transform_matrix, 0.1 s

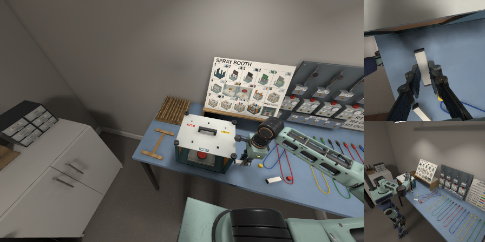R 372 -78 69, 0 0 -100, 99 10 0, 19. Base. Head 15 49. Camera -4 156 730, 64 18 -75, 27 -96 0
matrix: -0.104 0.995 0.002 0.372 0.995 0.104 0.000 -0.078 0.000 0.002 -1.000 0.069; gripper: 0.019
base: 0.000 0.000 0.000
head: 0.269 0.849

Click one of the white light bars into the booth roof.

matrix: -0.105 0.995 -0.003 0.372 0.995 0.105 0.001 -0.078 0.001 -0.003 -1.000 0.125; gripper: 0.000
